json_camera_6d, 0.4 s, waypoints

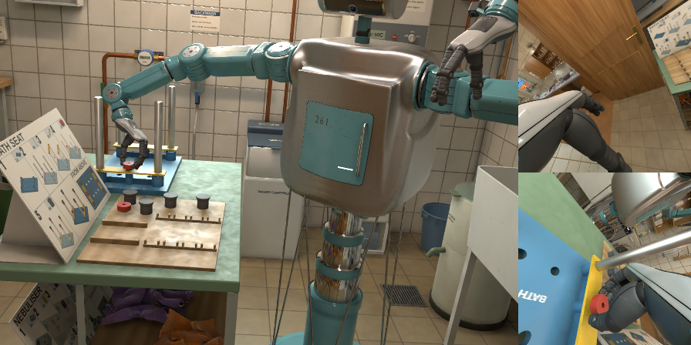R -404 -29 1595, -23 97 1, 88 22 -42, 33, tips 15 20 125, 21 69 126, 4 68 126. L 348 -136 889, -8 94 32, 81 -13 57, 96, tips 15 12 123, 21 -106 124, 4 -106 125. Base. Camera 610, 8 -94 -33
{"right": {"position": [-0.404, -0.029, 1.595], "rotation": [0.409, 0.085, 0.908, 0.883, 0.215, -0.418], "gripper": 0.033, "thumb": [0.015, 0.020, 0.125], "index": [0.021, 0.069, 0.126], "middle": [0.004, 0.068, 0.126]}, "left": {"position": [0.348, -0.136, 0.889], "rotation": [-0.583, -0.308, 0.752, 0.808, -0.129, 0.574], "gripper": 0.096, "thumb": [0.015, 0.012, 0.123], "index": [0.021, -0.106, 0.124], "middle": [0.004, -0.106, 0.125]}, "base": [0.000, 0.000, 0.000]}

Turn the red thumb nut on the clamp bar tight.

{"right": {"position": [-0.404, -0.029, 1.593], "rotation": [0.939, 0.024, 0.344, 0.317, 0.335, -0.887], "gripper": 0.015, "thumb": [0.016, 0.039, 0.121], "index": [0.020, 0.059, 0.122], "middle": [0.004, 0.064, 0.124]}, "left": {"position": [0.348, -0.136, 0.889], "rotation": [-0.583, -0.308, 0.752, 0.808, -0.128, 0.574], "gripper": 0.096, "thumb": [0.015, 0.012, 0.123], "index": [0.021, -0.106, 0.124], "middle": [0.004, -0.106, 0.125]}, "base": [0.000, 0.000, 0.000]}
